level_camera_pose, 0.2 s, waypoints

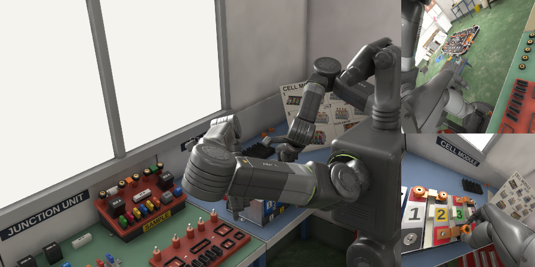R 228 744 1268, 0 100 0, -17 0 99, 11, tips 16 29 124, 16 65 126, 7 45 62, -10 43 56, -22 42 51. L 35 670 953, 0 100 0, -17 0 99, 20, tips 15 -22 124, 15 -71 126, 7 -43 74, -10 -40 66, -22 -39 59. Base. Camera 1724, -3 41 91, 100 8 0
R557686567500600500483500599011t500500500i500500500m500500500r500500500l500500500 L509667488500600500483500599020t500500500i500500500m500500500r500500500l500500500 B500500500

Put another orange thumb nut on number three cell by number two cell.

R557686567500600500483500599014t500497500i500503500r500499500l501499501 L509667488500600499483501599020m500500499l501500499
